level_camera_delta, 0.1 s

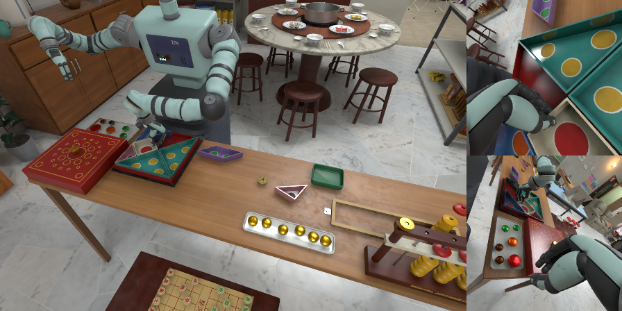R -703 506 1006, 0 100 1, 54 1 -84, 12, tips 13 27 104, 18 52 105, 3 52 105. L -329 697 787, -34 92 -19, -81 -39 -44, 0, tips 12 -33 104, 17 -45 105, 4 -46 105. Base. Camera 727, -1 70 72, 100 1 0

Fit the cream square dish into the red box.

R500500500500500500501t500500500i500500500m500499500 L500500500500500500499t501493498i500506498m500503499 B500500500
